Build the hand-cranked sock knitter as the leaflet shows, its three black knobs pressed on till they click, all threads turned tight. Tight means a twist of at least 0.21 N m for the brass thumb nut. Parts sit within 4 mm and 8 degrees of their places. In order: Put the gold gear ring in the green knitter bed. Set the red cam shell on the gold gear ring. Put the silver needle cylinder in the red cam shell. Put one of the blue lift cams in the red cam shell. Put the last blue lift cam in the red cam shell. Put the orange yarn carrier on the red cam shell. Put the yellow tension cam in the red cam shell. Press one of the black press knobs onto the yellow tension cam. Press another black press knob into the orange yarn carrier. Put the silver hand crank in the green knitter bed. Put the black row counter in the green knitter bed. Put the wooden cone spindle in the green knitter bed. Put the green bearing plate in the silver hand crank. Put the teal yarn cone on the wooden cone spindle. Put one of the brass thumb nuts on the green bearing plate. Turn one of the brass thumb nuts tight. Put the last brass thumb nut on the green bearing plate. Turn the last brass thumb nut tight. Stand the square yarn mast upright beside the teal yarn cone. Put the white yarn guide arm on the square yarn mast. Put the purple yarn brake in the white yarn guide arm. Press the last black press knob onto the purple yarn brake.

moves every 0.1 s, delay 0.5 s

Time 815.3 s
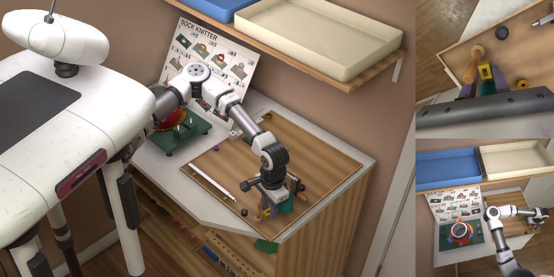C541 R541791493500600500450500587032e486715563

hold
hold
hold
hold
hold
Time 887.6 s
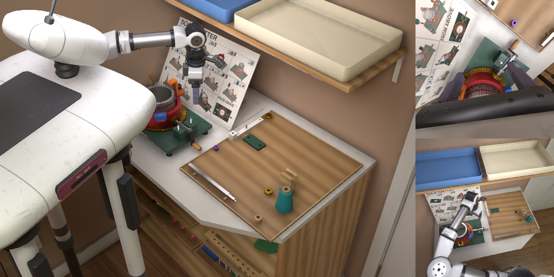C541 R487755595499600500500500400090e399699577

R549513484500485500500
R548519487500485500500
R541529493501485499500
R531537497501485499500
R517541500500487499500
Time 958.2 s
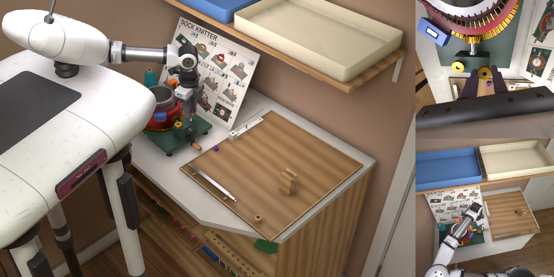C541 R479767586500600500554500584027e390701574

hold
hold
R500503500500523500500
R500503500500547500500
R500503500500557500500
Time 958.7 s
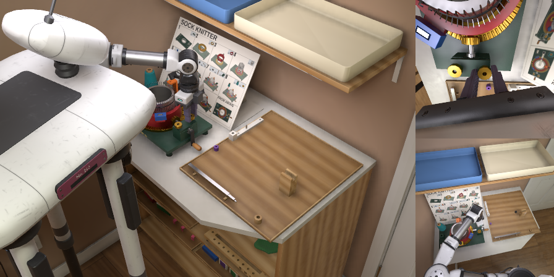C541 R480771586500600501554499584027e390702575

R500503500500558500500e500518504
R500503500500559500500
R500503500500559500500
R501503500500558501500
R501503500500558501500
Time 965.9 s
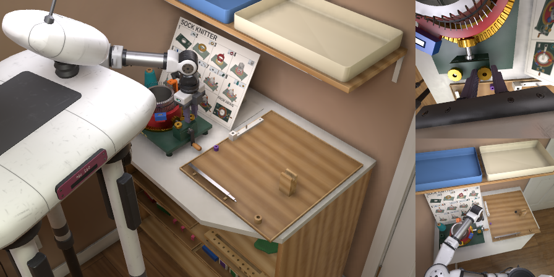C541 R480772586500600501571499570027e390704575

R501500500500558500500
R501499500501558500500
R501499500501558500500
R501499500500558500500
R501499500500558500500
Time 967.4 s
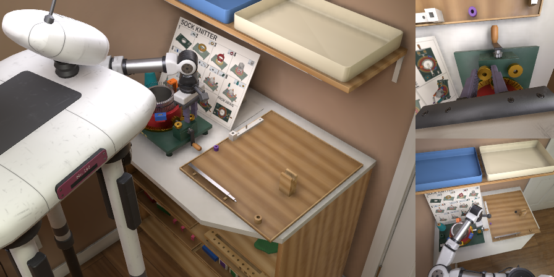C541 R479772586500600500429500429027e389720578

R501499499500558500500
R500499499500558500500
R500499499500557500500
R500499499500554501510
R500499499500535501506e501505501
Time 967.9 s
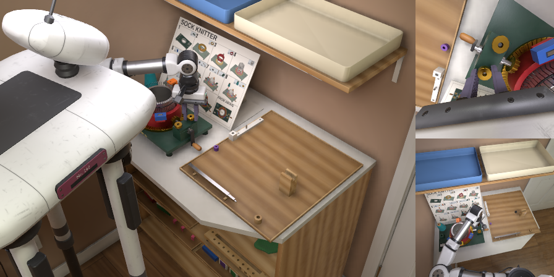C541 R479773586501600501403500526027e390723578

hold
R500499500500502500500
R500499500
hold
R500500500
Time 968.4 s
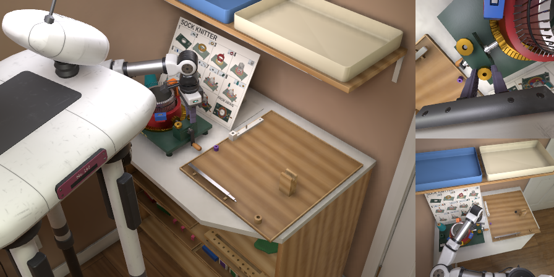C541 R480773586500600501469500595027e390725578

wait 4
R500500500500477500500
R500500500500453500500
R500500500500443500500
R500500500500443500500
R500500500500442500500e500497500
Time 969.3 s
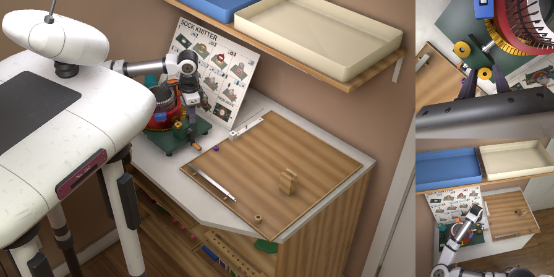C541 R480772586500600500474500597033e390726578

R500500500500442499500
R500500500500442499500
R500500500500443500500
R500500500500443500500
R500500500500442500500
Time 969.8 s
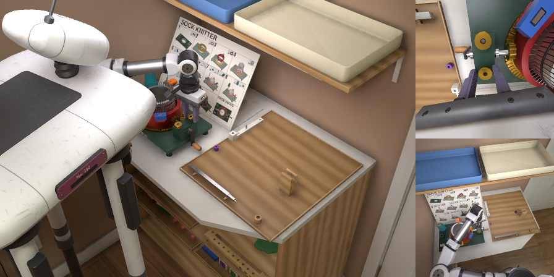C541 R480772586500600501416500554033e390724578

R500500500500442499500e499495499
R500500500500442499500
R500500500500443500500
R500500500499443500500
R500500500500442499500e500495499
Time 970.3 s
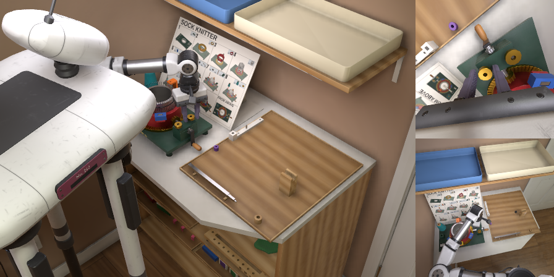C541 R480772586500600501411501454033e390721578

R499500500500442499500
R500500500500443500500
R500500500500443500500
R500500499500442500500
R500500500500442500500
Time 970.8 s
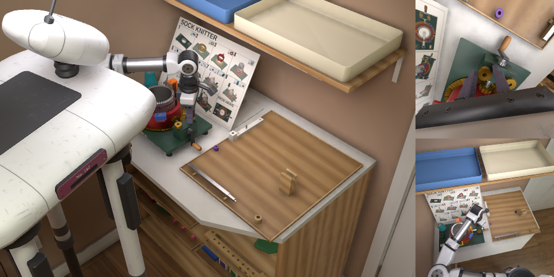C541 R480772586500600501495501400033e390717578

R501500500500442499500e500491498
R500500500500442499500
R500500500500443500500
R500499500500443500500e500489498
R500500500500442500500
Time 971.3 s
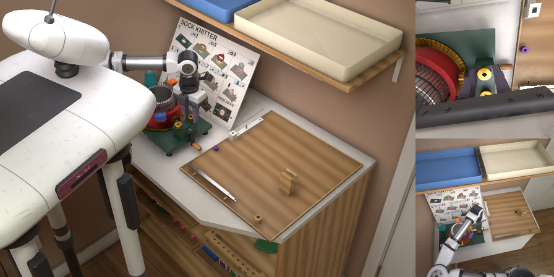C541 R479772586500600501584500446033e389713577

R499500500499446500500
R500500500500466500500
R500500500500487500500
hold
R500500500500500500467
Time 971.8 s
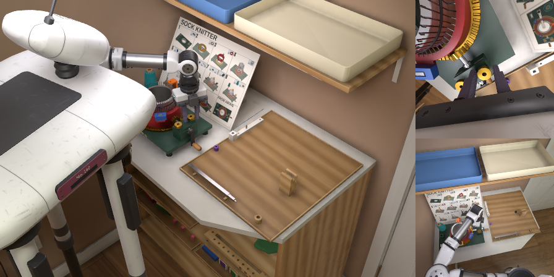C541 R480772586500600501589499546033e390707576

hold
hold
hold
hold
hold
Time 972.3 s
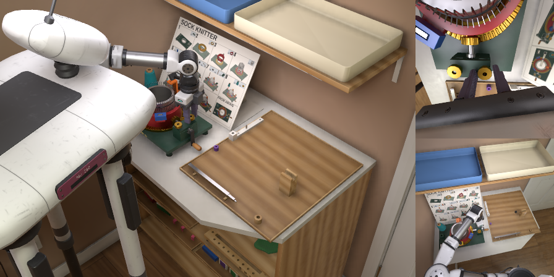C541 R480772586500600501554499584033e390704575

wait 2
R500500500500523500500
R500500500500547500500
R500500500500557500500e497515503
R500500500500557500500
R500500500500557500500
R500500500500558500500
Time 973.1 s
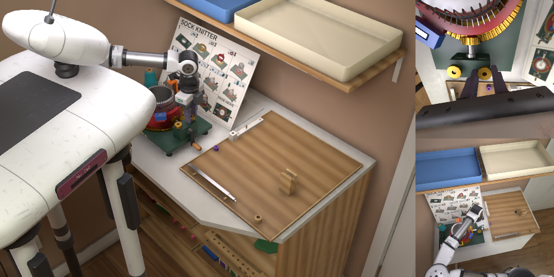C541 R480772586500600501554499584027e390703575

R501499500500558500500
R501499500500558500500
R501499500500558500500
R501499500500558500500
R501499500501558500500
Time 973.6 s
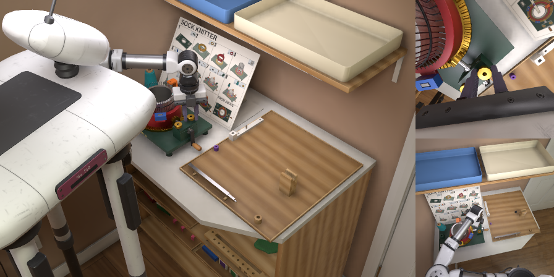C541 R479772586501600501600499505027e389710576

R501499500501557500500e502511502
R501499500501557500500
R502499500500558500500
R502499500500558500500
R502499499501558500500
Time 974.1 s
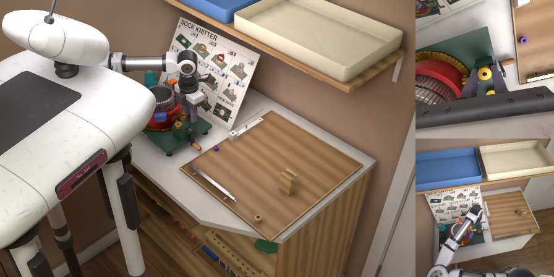C541 R479772586501600500554500416027e389715577

R501499499501558500500
R501499499500558500500
R501499499500558500500
R501499499500558500500
R501499499500558500500
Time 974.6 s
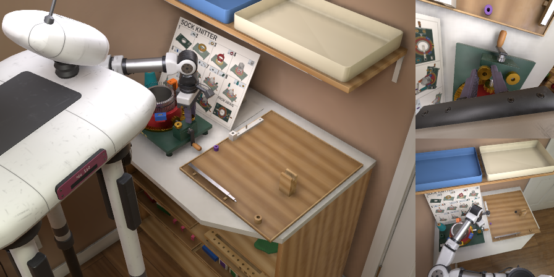C541 R479772586500600500455500411027e389720578

R501499499500558500500
R501499499500558500500
R500499499500558500500
R500499499500558501500e501506501
R500499499501554501510
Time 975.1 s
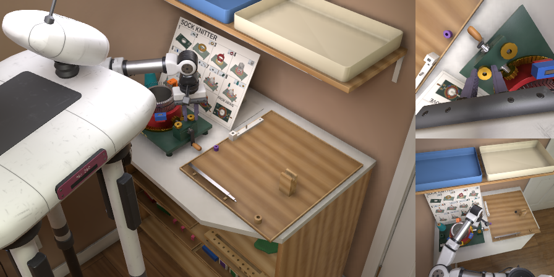C541 R479773586500600501400501495027e389723578

R500498499501534500506
R500498499500513500500
hold
hold
hold
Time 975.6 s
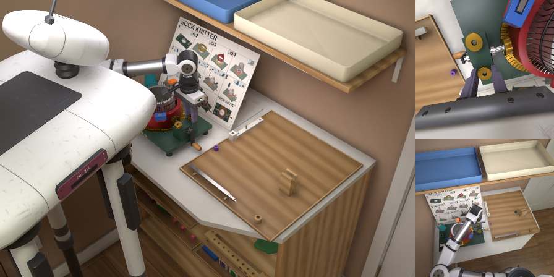C541 R480773586501600500446500584027e390726578

hold
hold
R500501500500477500500
R500501500500454500500
R500500500500443500500e500496500
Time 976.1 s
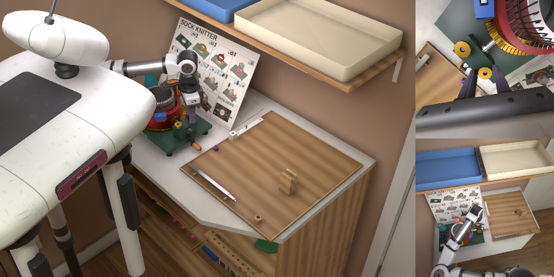C541 R480772586501600501474500597033e390726578

R500500500500442500500
R500500500500442500500
R499500500500442500500
R500500501500442499500e498496499
R500500500500443499500
R500500500500443500500
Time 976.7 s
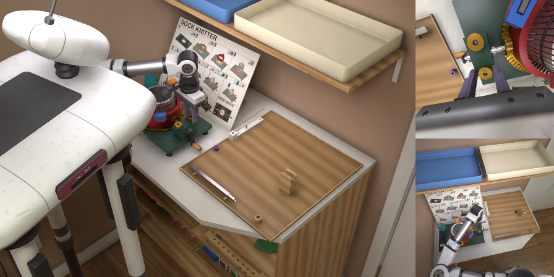C541 R480772586501600501429500570033e390725578

R500499500500442500500
R500500500500442499500e498497499
R500500500500443499500
R500500500499443499500
R500500500500442500500
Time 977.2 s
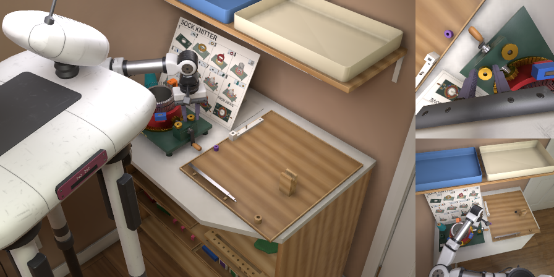C541 R480772586501600501404501473033e390722578

R500500500500442500500
R500500500500443500500e501495500
R500500500500443499500
R500500500500442499500
R500500500500442500500
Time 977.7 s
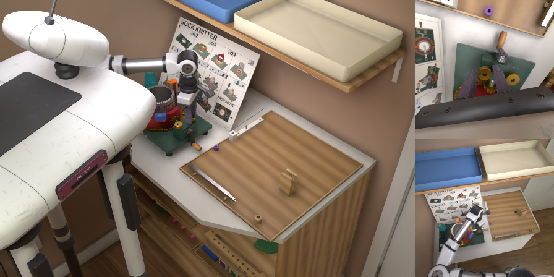C541 R480772586501600501475501403033e389719578

R500500500500442500500
R500500500500443500500
R500500499500443499500
R500500500500442499500
R500500500500442500500e500490498
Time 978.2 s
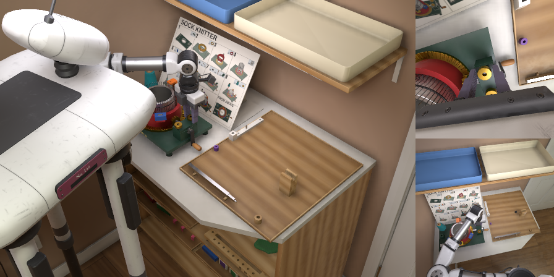C541 R480772586501600501571500430033e389715577

R500500500499442500500
R501500500499446500500
R500500500500466500500
R500500500500487500500
hold
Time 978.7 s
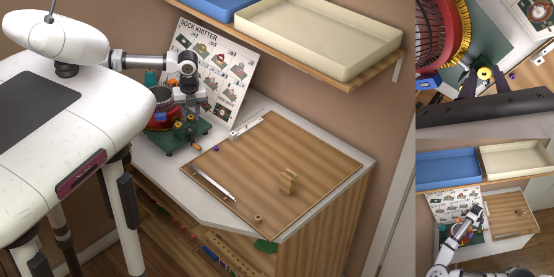C541 R480772586501600501596499526033e389708576

R500500500500500500467
hold
hold
hold
hold
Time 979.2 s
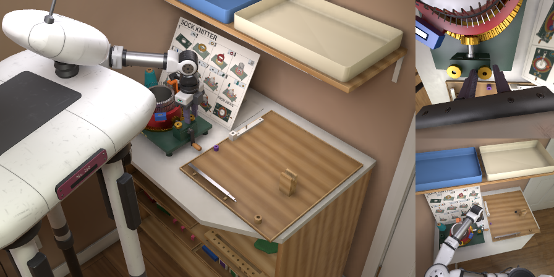C541 R480772586501600500554499584033e390704575

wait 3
R500499500500523500500
R500499500500547500500
R500499500500557500500e498515503
R500499500500557500500
R500499500500557500500
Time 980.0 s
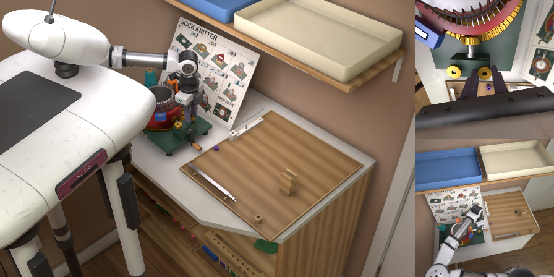C541 R480772586501600501554499584027e390704575

R500499501501558500500
R501499501501558500500
R501499501501558500500
R501499501500558500500
R501499501500558500500
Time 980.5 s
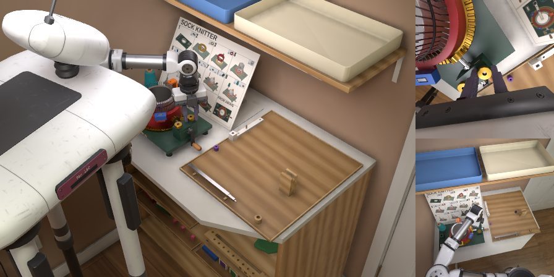C541 R479772586501600500599499515027e389709576

R501499500501558500500
R502499500501557500500
R502499500500557500500e501510502
R502499500500558500500
R502499500500558500500
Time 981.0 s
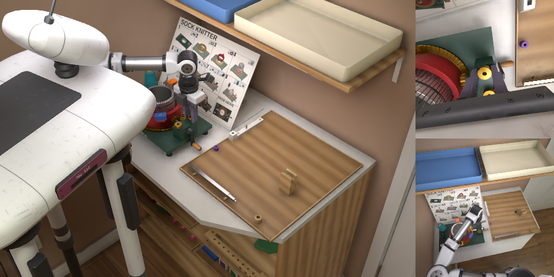C541 R479772586500600500562500422027e389714577

R502499499500558500500
R502499499500558500500
R502499499500558500500
R501499499500558500500
R501498499500558500500
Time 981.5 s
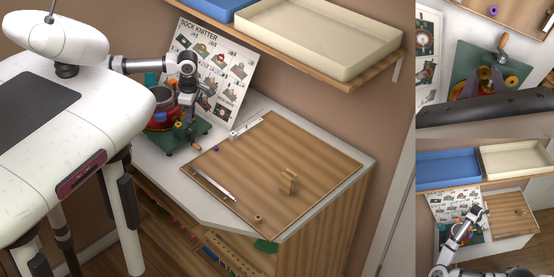C541 R479773586500600500464500407027e389719578

R501498498500558500500
R501498498500558500500
R501498498500558500500
R500498499500558500500
R500498499500558501500e501506501
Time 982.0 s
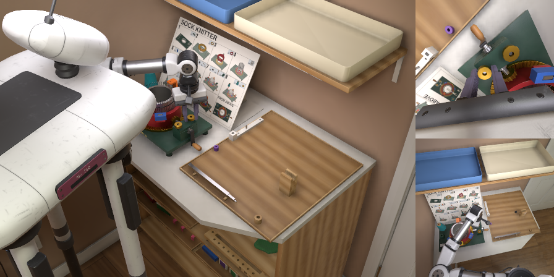C541 R479773586500600501401500484027e389722578

R500498499500554501510
R500498499500534500506
R500498499500513500500
hold
hold
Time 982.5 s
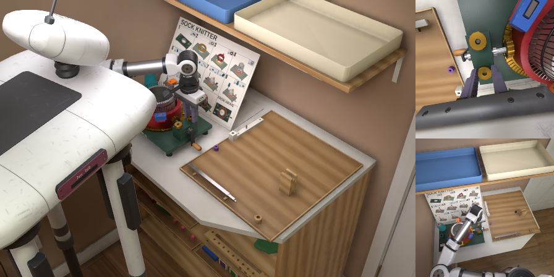C541 R480773586501600501437500578027e390725578

hold
hold
hold
hold
hold
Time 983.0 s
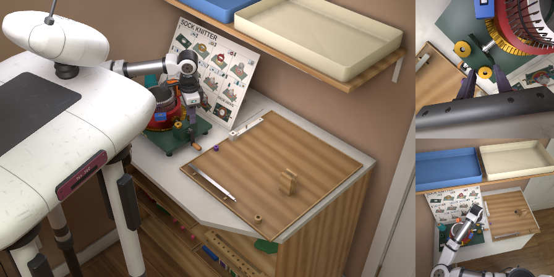C541 R480772586501600500474500596033e390727578

R500500500500479500500
R500500500500457500500
R500500500500447500500
R499500500500446500500e500499500
R499500500500446500500
R500500500500447500500
R500501500500447500500
R500500500500446500500
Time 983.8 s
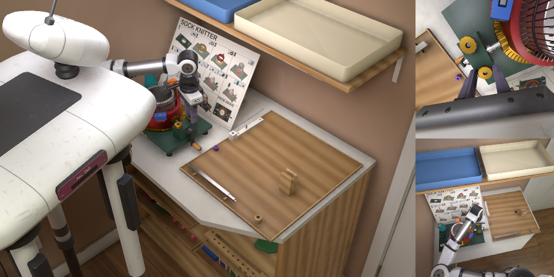C541 R480772586501600500446500584033e390726578

R500500500500446499500
R500500500500447499500
R500500500500447500500
R500500500500446500500
R501500500500446500500
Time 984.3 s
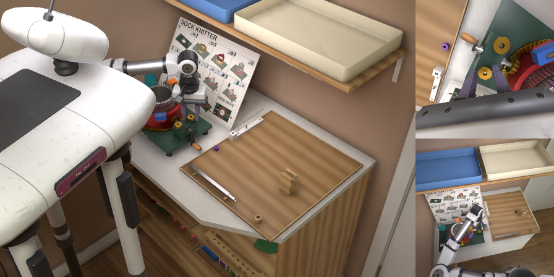C541 R480772586500600501400500503033e390724578

R500500500500446499500
R500500500500447499500
R500499500500447500500
R500499500500446500500
R500500500500446500500
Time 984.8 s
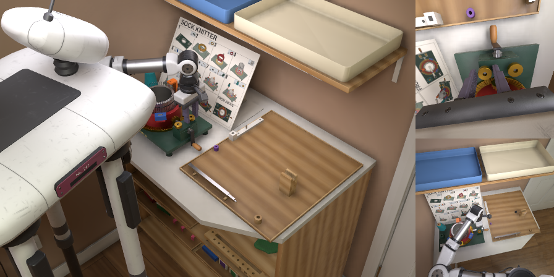C541 R480772586500600501441501419033e390720578

R500500500500446499500e499496498
R500500500500447499500
R500500499500447500500
R500499500500446500500
R500500500500446500500
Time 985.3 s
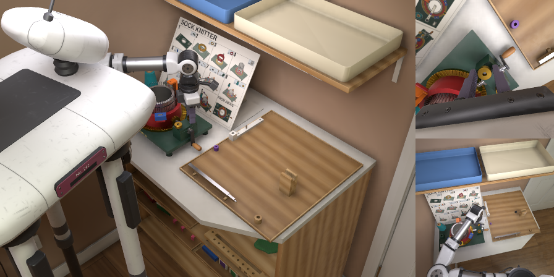C541 R480772586500600501534501406033e389716578

R500500500500450500500e500493499
R500500500500468499500
hold
R500500500500498500500
R500500500500500500467
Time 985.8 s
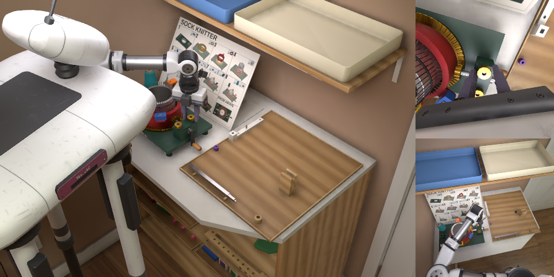C541 R480772586500600501597500475033e389712577

hold
hold
hold
hold
hold
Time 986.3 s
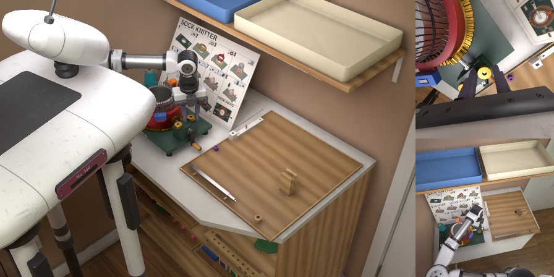C541 R480772586501600501597499523033e389710576

hold
hold
R501501500500521500500
R501500500500543501500
R501500500500552501500
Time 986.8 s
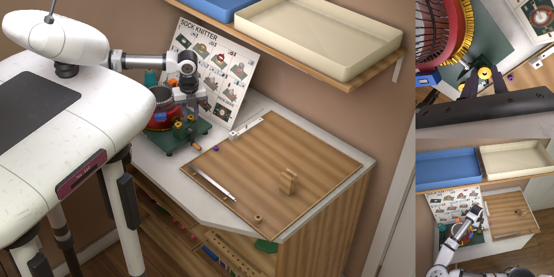C541 R479772586501600501597499523027e389710576

R501500500500553500500
R501500500500553500500
R501500500500553500500
R501500500500553500500
R501500500500554500500
R501500500500554501500
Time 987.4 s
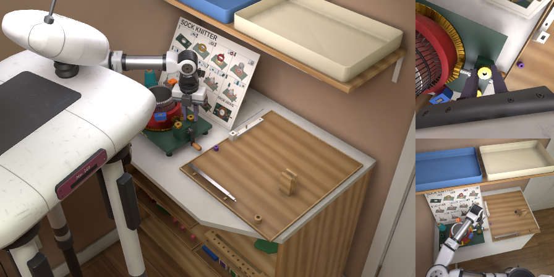C541 R479772586501600501594500466027e389712577

R501500500500553501500
R501500500501553500500
R501500500500553500500e499510501
R501500499500553500500
R501500499500553500500
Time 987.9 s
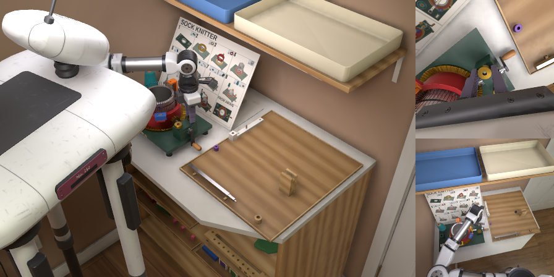C541 R479772586501600500526500404027e389716577

R501500499500553500500
R501500499500553500500
R501500499500554500500
R501500499500553500500
R501500499500547500500
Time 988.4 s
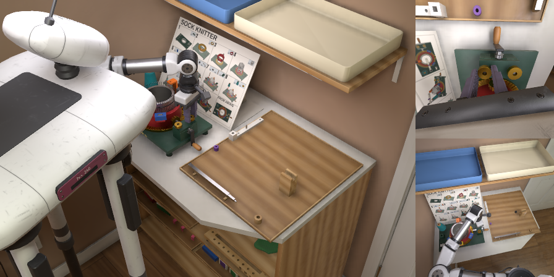C541 R479772586500600501437501422027e389720578

R501500499500541500500
R501500500500534500500
R501500500500526500500
R501500500500515500500
R501500500500507500500
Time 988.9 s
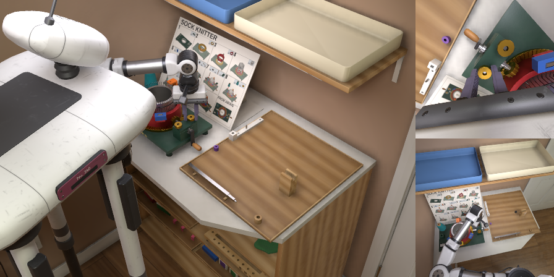C541 R479772586501600501400500506027e390723578

hold
hold
R501500500500518500500
R501500500500531500500
R501500500500525500500
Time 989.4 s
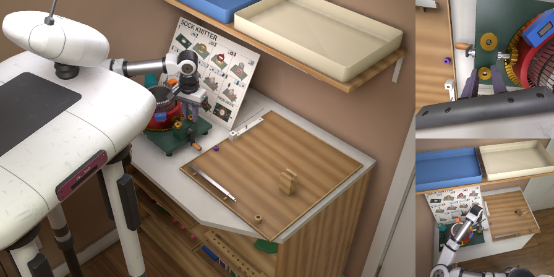C541 R479772586500600501413500549025e390724578

hold
hold
hold
R501500500500502499510
R501500500500502499508
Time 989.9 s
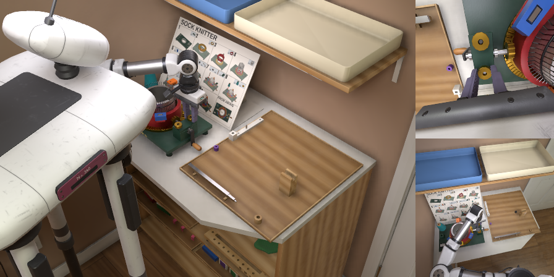C541 R479772586500600501428500569026e390725578

R500500500500502500500
R500500500
hold
hold
hold
hold
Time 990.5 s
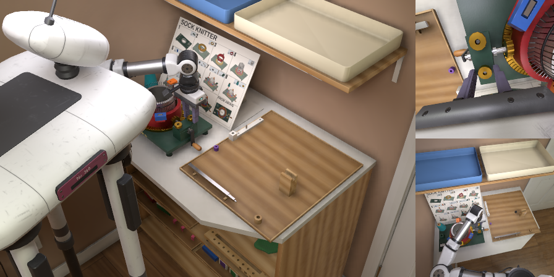C541 R480772586501600501431500573036e390725578

R500495500
R500491500
R500489500501499499500
R500489499501497499500
R501489496501494499500
R503490491502491498490
R505494484503486497500
